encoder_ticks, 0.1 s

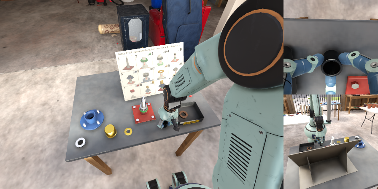R joints 1 14 132 0 24 -62, 331 -3 28, 0 0 -100, 48 88 0, 27, tips 0 -21 146, 20 11 146, -18 11 146. Torso joints 228. Base. Camera 50 193 650, 62 -15 -77, -23 -97 0
2054,2207,3545,2052,2326,1338,27,0,-21,146,20,11,146,-18,11,146,228,0,0,2048

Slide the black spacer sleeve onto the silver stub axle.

2054,2206,3545,2052,2326,1337,12,0,0,136,-6,-4,130,7,-4,129,228,0,0,2048
